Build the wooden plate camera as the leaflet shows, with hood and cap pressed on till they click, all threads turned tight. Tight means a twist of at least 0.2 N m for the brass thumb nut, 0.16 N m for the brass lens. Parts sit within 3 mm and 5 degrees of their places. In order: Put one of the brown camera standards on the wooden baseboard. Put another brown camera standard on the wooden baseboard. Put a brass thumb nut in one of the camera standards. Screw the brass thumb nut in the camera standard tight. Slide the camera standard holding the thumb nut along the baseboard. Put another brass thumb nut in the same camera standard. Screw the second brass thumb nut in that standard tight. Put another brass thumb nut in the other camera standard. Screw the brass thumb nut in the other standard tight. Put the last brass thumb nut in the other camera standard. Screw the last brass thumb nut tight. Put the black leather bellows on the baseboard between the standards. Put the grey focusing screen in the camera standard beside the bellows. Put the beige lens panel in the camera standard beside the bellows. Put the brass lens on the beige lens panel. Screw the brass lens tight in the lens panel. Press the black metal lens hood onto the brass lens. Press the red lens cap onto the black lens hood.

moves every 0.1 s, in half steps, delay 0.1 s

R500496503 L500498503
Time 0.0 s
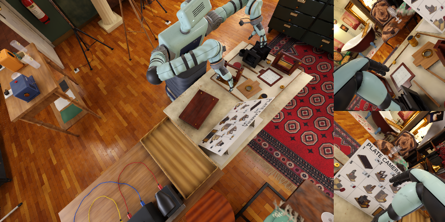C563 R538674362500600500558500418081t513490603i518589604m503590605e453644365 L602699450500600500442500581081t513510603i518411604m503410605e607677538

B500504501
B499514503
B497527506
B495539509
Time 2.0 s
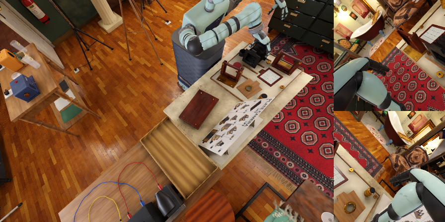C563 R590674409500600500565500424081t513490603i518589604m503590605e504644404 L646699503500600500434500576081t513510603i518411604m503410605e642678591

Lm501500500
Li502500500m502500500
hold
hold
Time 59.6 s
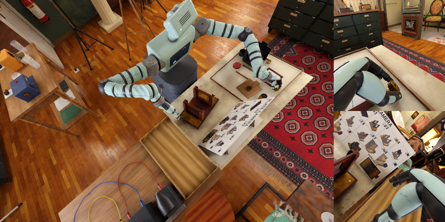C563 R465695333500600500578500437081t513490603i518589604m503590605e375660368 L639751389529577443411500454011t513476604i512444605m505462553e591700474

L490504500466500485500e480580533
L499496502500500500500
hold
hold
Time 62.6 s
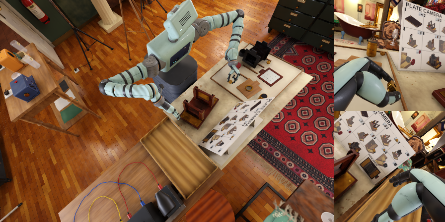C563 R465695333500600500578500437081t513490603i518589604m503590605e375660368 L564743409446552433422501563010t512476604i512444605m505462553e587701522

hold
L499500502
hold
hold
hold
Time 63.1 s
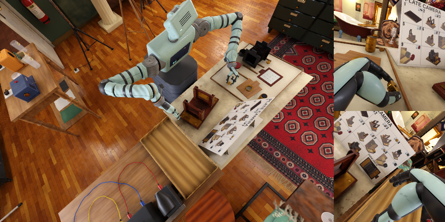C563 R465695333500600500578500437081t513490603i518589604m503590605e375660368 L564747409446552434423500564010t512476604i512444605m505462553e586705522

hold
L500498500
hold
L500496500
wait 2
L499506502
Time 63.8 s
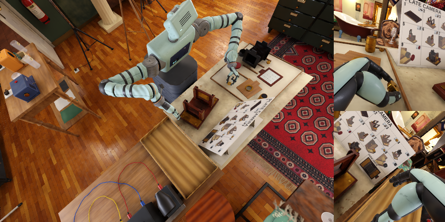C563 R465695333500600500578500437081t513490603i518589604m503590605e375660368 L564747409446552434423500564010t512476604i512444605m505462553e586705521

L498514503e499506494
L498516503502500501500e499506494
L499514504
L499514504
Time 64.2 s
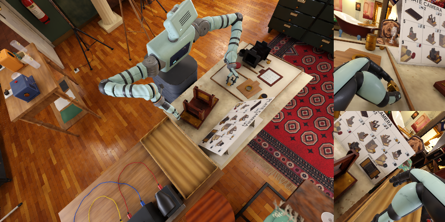C563 R465695333500600500578500437081t513490603i518589604m503590605e375660368 L564750409445552434423500564010t512476604i512444605m505462553e586706521

L502512504
L504506505
L502502507
L502500507
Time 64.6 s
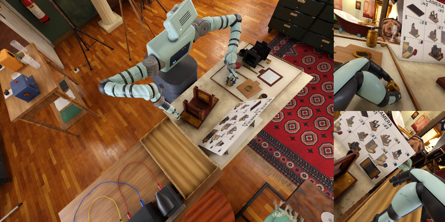C563 R465695333500600500578500437081t513490603i518589604m503590605e375660368 L564753409445552434423499564010t512476604i512444605m505462553e585708522

L504500508
hold
hold
hold
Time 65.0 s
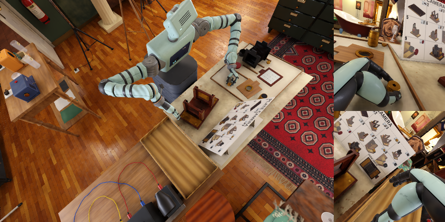C563 R465695333500600500578500437081t513490603i518589604m503590605e375660368 L565754411445552434423500564010t513476604i513444605m505462553e584708523

Lt500496499i501505499
Lt500501500i500499500
hold
Lt500502500i500498500
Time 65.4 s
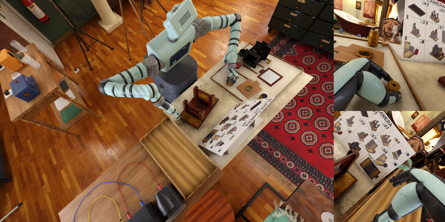C563 R465695333500600500578500437081t513490603i518589604m503590605e375660368 L565754411445552434423500564011t513477604i513444605m505462553e584708523

Lt500502500i500498500
Lt500503500i500497500
Lt500505500i500496500m500501503
Lt500505500m500502506
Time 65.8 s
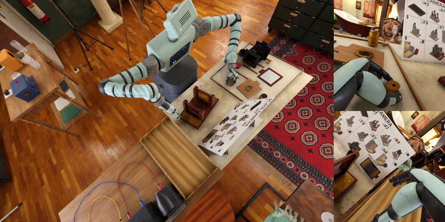C563 R465695333500600500578500437081t513490603i518589604m503590605e375660368 L565754411445552434423499564015t512479604i513441605m505462553e584708523

Li500498500m500502506
Li500499500m500500506
L499496502502502497500i500499500
L497496500512502491500
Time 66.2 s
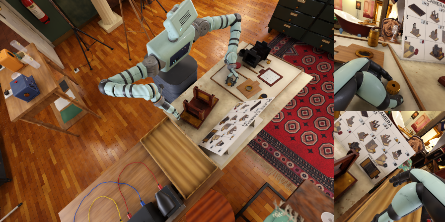C563 R465695333500600500578500437081t513490603i518589604m503590605e375660368 L565754411445552434423500564020t512483604i513438605m505464559e584708523

L497494498519500484500m500500502
L498492499524500478500t500501501m500500501
L497492500528500476500
L497492500529500474500
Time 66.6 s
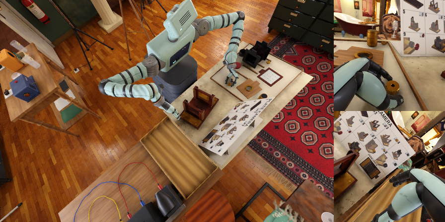C563 R465695333500600500578500437081t513490603i518589604m503590605e375660368 L565754410451565442423500564021t512484604i513437605m505463562e588700517

L497492500529500474500
L496492499531502476500
L496492499531502476500e512484444
L497494498529500474500e512490441
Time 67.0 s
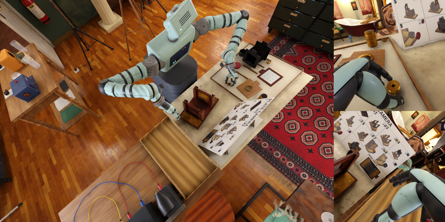C563 R465695333500600500578500437081t513490603i518589604m503590605e375660368 L565753411465584459423500564022t512485605i513437605m505463562e592695508

L495494496529500474500
L495494496529500474500
L497494498529500474500
L496496499528500476500
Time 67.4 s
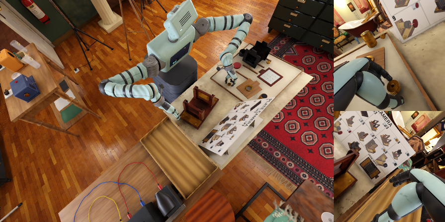C563 R465695333500600500578500437081t513490603i518589604m503590605e375660368 L565753410480595477423500564022t512485605i513437605m505463562e594693496

L496494499524500478500
L497496498518500483500
L498496499513500490500
hold
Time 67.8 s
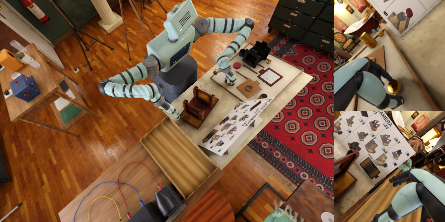C563 R465695333500600500578500437081t513490603i518589604m503590605e375660368 L565753411497600496424500565022t512485605i513437605m505463562e594693484

L499496502501500498500
hold
hold
Lt500494500i500504500
hold
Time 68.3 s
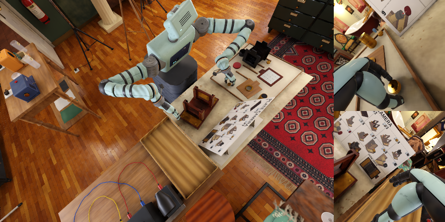C563 R465695333500600500578500437081t513490603i518589604m503590605e375660368 L565753410500600500424500564022t512485605i513437605m505463562e594693482

Lt500494500i500504500
Lt500494500i500504500
Lt500495500i500504500
Lt500495500i500505500
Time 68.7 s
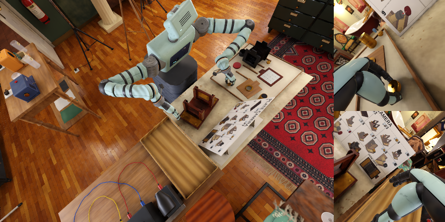C563 R465695333500600500578500437081t513490603i518589604m503590605e375660368 L565753410500600500424500564012t512477605i513442605m505463562e594693482

Lt500497499i500502500
Lt501492497i501507498m500500499
Lt501487496i502512497m500500497
Lt501487496i502513496
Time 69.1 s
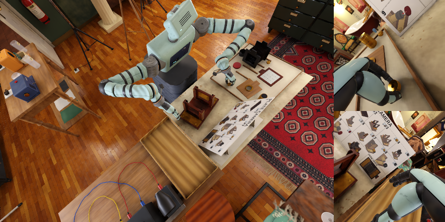C563 R465695333500600500578500437081t513490603i518589604m503590605e375660368 L565753410500600500424500564010t513476605i513443606m505463562e594693482

Lt501487496i502514496m500500497
Lm500500497
hold
Lm500500497
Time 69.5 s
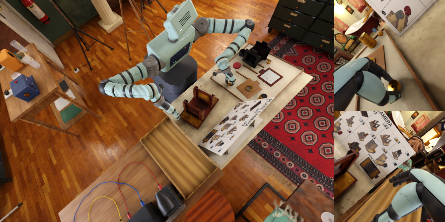C563 R465695333500600500578500437081t513490603i518589604m503590605e375660368 L565753410500600500424500564009t513475604i513443605m506463558e594693482

hold
L499484502
L499462502m500500498
L500438503
L500420503
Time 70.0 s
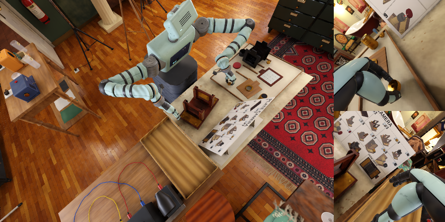C563 R465695333500600500578500437081t513490603i518589604m503590605e375660368 L565749410500600500424500564009t513475604i513443605m506463555e594691482

L499408502m500499498
L499404502
L499402502
L499402502
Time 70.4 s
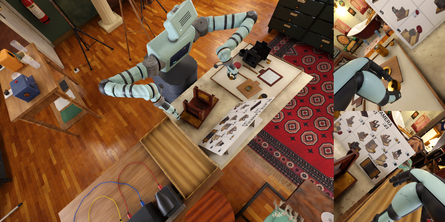C563 R465695333500600500578500437081t513490603i518589604m503590605e375660368 L565730411500600500424500564009t513475604i513443605m506462553e594679484

L500404500
L500410500
L499422502
L500440503
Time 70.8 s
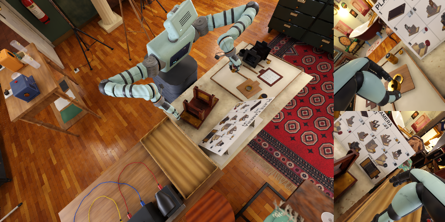C563 R465695333500600500578500437081t513490603i518589604m503590605e375660368 L565710410500600500424500564009t513475604i513443605m506462552e593666485

L500460503
hold
L499494502
hold
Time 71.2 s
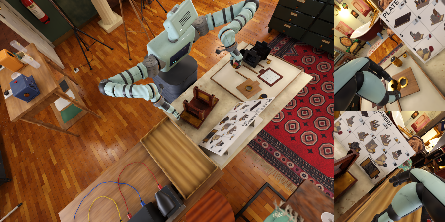C563 R465695333500600500578500437081t513490603i518589604m503590605e375660368 L565701410500600500424500564009t513475604i513443605m506462552e591661486

hold
B499497500
B496487500
B491475499
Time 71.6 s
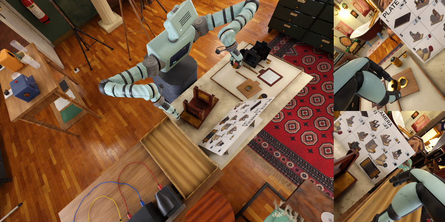C563 R464695333500600500578500437081t513490603i518589604m503590605e375660368 L564702410500600500424500564009t513475604i513443605m506462552e591661486

B487463499
B483453499
B481446498
B480443498
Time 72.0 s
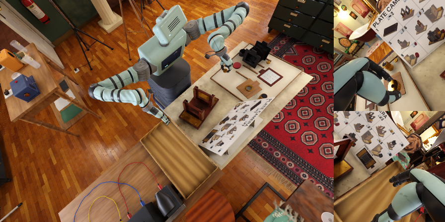C563 R449695327500600500578500437081t513490603i518589604m503590605e359660362 L549701404500600500424500565009t513475604i513443605m506462552e576661479

B481445498
B483449499
B485457499
B488468499
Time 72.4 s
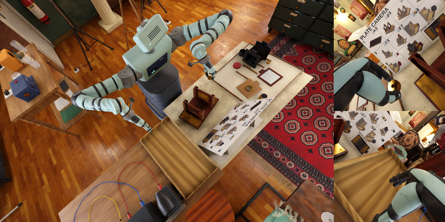C563 R422695316500600500577500437081t513490603i518589604m503590605e336660353 L522701393500600500424500565009t513475604i513443605m506462552e552661469

B493480499
hold
hold
hold
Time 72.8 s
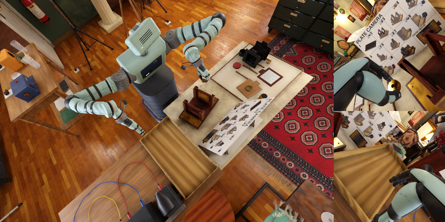C563 R415695314500600500577500436081t513490603i518589604m503590605e326660349 L515701390500600500424500565009t513475604i513443605m506462552e543662466

Lt502487496
hold
hold
hold
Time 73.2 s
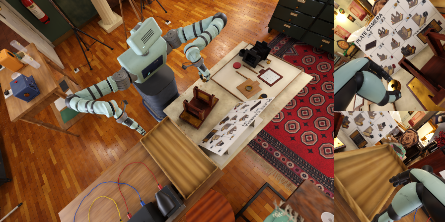C563 R415695314500600500577500436081t513490603i518589604m503590605e326660349 L516701390500600500424500565009t513475604i513443605m506462552e543661465

hold
L490498477500496500500
L477496450500490500500
L468496429500486500500
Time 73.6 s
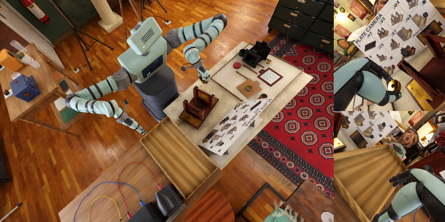C563 R415695314500600500577500436081t513490603i518589604m503590605e326660349 L514702386500600500423500563009t513475604i513443605m506462552e543661462

L462496417498482499500
L459496412498482499500
L458496409497482500500
L460496410497482500500
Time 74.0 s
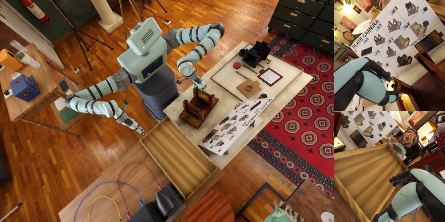C563 R415695314500600500577500436081t513490603i518589604m503590605e326660349 L508701370500600501416499554009t513475604i513443605m506462552e536657440

L460496410497482500500e435506406
L460498410497480500500e430512413
L462504411497482500500e422514417
L462522417498484499500e424530425
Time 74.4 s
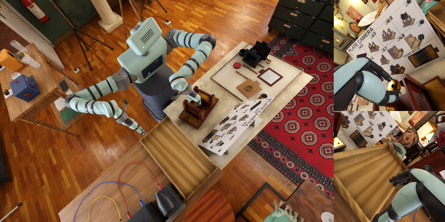C563 R415695314500600500577500436081t513490603i518589604m503590605e326660349 L498702346499600501408499539009t513475604i513443605m506462552e521656420

L467544428497486498500
L478570449496490499500
L489588472497494500500
L496596489
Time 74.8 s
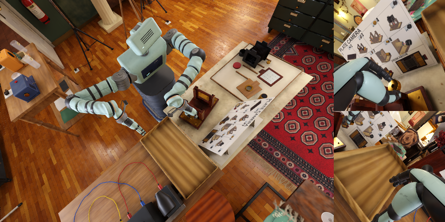C563 R415695314500600500577500436081t513490603i518589604m503590605e326660349 L492714332500600501405499530009t513475604i513443605m506462552e507664406

L499598502
L504594508497500500500
L512582511
L521558518
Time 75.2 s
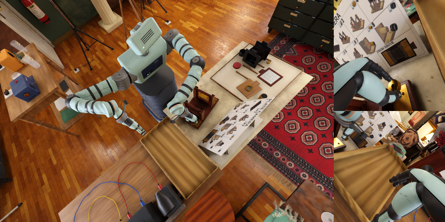C563 R415695314500600500577500436081t513490603i518589604m503590605e326660349 L492733331500600501405500530009t513475604i513443605m506462552e506677403

L529532524
L520512517
L507500508
hold
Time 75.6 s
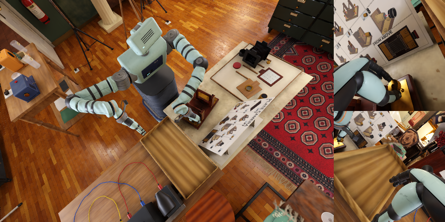C563 R415695314500600500577500436081t513490603i518589604m503590605e326660349 L497742335500600500405500530009t513475604i513443605m506462552e511682406

hold
hold
L500500503
L502504504
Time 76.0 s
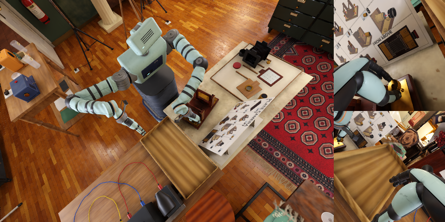C563 R415695314500600500577500436081t513490603i518589604m503590605e326660349 L497742334500600500405500530009t513475604i513443605m506462552e511682406

L500508503
L500508503
L500508503
L500506503
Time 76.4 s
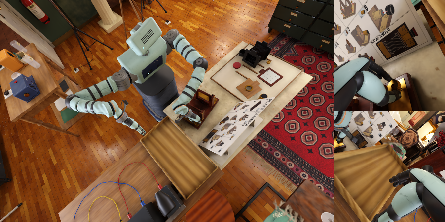C563 R415695314500600500577500436081t513490603i518589604m503590605e326660349 L497745335500600500405500530009t513475604i513443605m506462552e511683406

L499506504
L499506504
L500506503
L499492502t501488497
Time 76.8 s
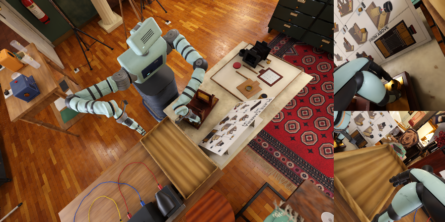C563 R415695314500600500577500436081t513490603i518589604m503590605e326660349 L497747335500600500405500530009t513475604i513443605m506462552e511685406

hold
hold
hold
hold
hold
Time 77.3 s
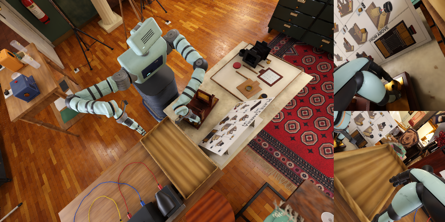C563 R415695314500600500577500436081t513490603i518589604m503590605e326660349 L497747335500600500405500530010t513475605i513443605m506462552e511685406

Lt500496499i500504499m500500501
Lt500504500i500496500m500500502
Lt500505500i500495500
Lm500500502
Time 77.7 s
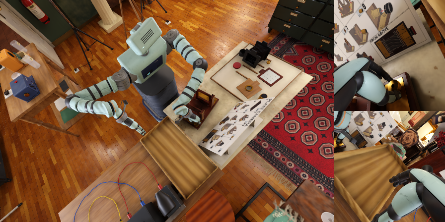C563 R415695314500600500577500436081t513490603i518589604m503590605e326660349 L497746334500600500405500530010t513476605i513443605m506462553e510684405

Lt501502500i499498500m500500502
hold
Lt502499500i499501500m500500502
Lt501495499i500505499
Lt501490499i501510499
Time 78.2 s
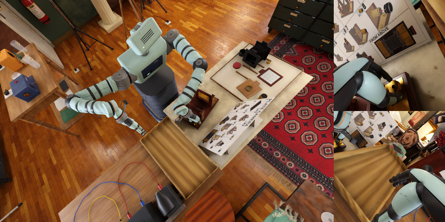C563 R415695314500600500577500436081t513490603i518589604m503590605e326660349 L497746334500600500405500530016t514479605i512439605m506462556e510684406

Lt500487498i502513498
Lt498489498
Lt497490498m500500501
Lt497490497i503511497
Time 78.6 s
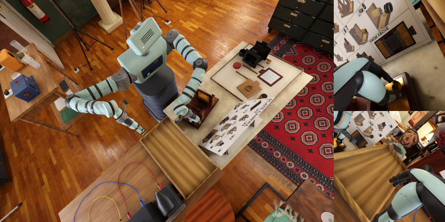C563 R415695314500600500577500436081t513490603i518589604m503590605e326660349 L497746335500600500405500530010t513475605i513443605m506462557e510684406

Lt496489497i504511497
Lt496488497i505512497
Lt497487498i504512497
Lt498486498i503513497
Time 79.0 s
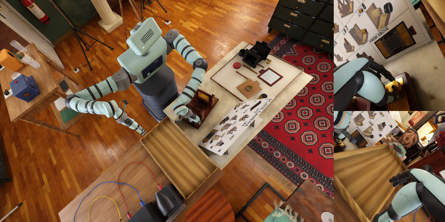C563 R415695314500600500577500436081t513490603i518589604m503590605e326660349 L497746334500600500405500530008t507474604i518444605m506462558e510684405

Li502513497
Lt501487498
Lt497498500i503502500
Lt495500500i503499500
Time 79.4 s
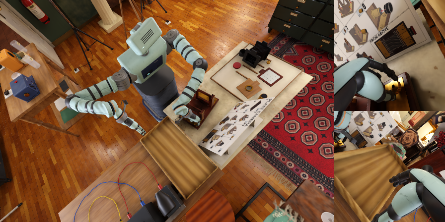C563 R415695314500600500577500436081t513490603i518589604m503590605e326660349 L497746334500600500405500530003t502471605i525448605m506462558e510684405

Lt496502500i503498500
Lt500504500i499496500
Lt508507500i493493500
Lt513507500i487493500
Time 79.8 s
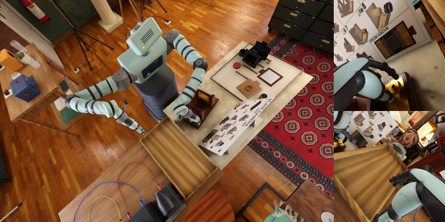C563 R415695314500600500577500436081t513490603i518589604m503590605e326660349 L497746335500600500405500530007t499473605i526445605m506462558e511684406

Lt514506500i487495500
Lt509500499i492501499
L500498503t504493498i497508499
Lt501488497i500512498
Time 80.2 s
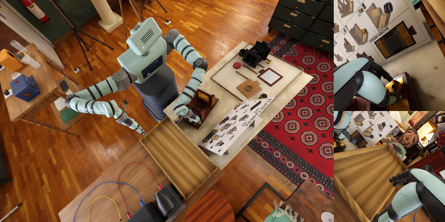C563 R415695314500600500577500436081t513490603i518589604m503590605e326660349 L497746335500600500405500530015t513479605i513439605m506462558e510684406

Lt498489498i501512498
Li502511498
Lt498490498i503511498
Lt497489497i504511497
Lt496489497i504511497
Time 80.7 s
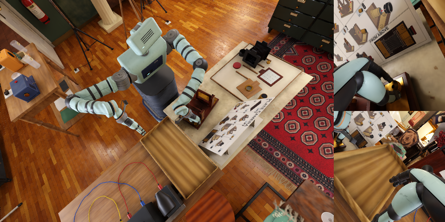C563 R415695314500600500577500436081t513490603i518589604m503590605e326660349 L497746334500600500405500530010t512475605i513443605m506462558e510684405

Lt496488498i504512497
Lt497487498i504512497
Lt498486498i503513497
hold
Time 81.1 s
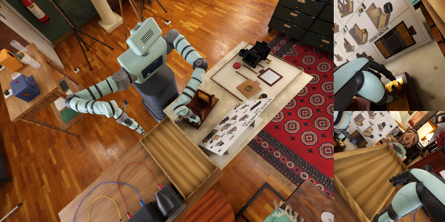C563 R415695314500600500577500436081t513490603i518589604m503590605e326660349 L497746334500600500404500530007t506473605i520445605m506462558e510684405

Lt497497500i503503500
Lt496500500i503500500
Lt495501500i504499500
Lt498503500i501497500
